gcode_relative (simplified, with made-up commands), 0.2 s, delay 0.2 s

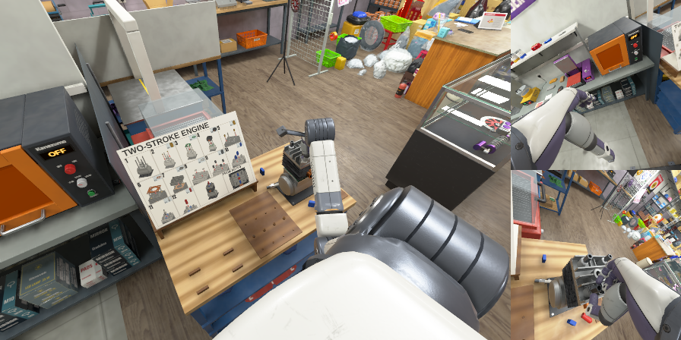R 418 -603 242, -1 -1 -100, 59 -81 0, 10, tips 18 29 106, 18 65 108, 6 43 74, -10 39 64, -22 40 57. L 395 466 515, 0 -17 -98, -100 -1 0, 96, tips 15 12 123, 21 -106 124, 4 -106 125, -13 -107 122, -28 -104 102. Base. Head -44 47. Camera 107 -55 817, 49 -48 -73, -70 -72 0

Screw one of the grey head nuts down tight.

T1 G91 G1 X1.2 Y0.2 Z0.2 A-0.1 B0.0 C21.8 S9.5
T1 M100 (little) 0.8 -0.1 1.1
